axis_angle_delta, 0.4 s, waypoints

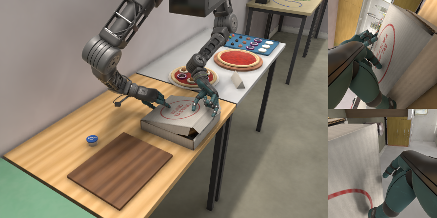R -126 189 111, 4 79 -62, -100 3 -2, 49, tips 15 3 124, 15 91 126, 6 43 74, -10 41 66. L 84 168 61, -41 -51 -76, 90 -12 -41, 49, tips 15 -3 125, 15 -91 125, 6 -44 75, -10 -40 66. Base. Camera -420 1196 811, 36 -75 -55, -90 -43 0

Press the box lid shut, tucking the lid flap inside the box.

right position: 0.1 0.1 -0.2; rotation: 0.56 0.74 0.38 0.1; gripper: 4.8; thumb: 0.0 0.0 0.0; index: 0.0 0.0 0.0; middle: 0.0 0.1 0.0; ring: 0.0 0.0 -0.1
left position: 0.0 0.1 0.0; rotation: 0.74 0.37 0.57 0.2; gripper: 5.0; thumb: 0.0 0.0 0.0; index: 0.1 0.1 0.0; middle: 0.0 0.0 0.0; ring: 0.0 0.0 0.0
base: 0.0 0.0 0.0
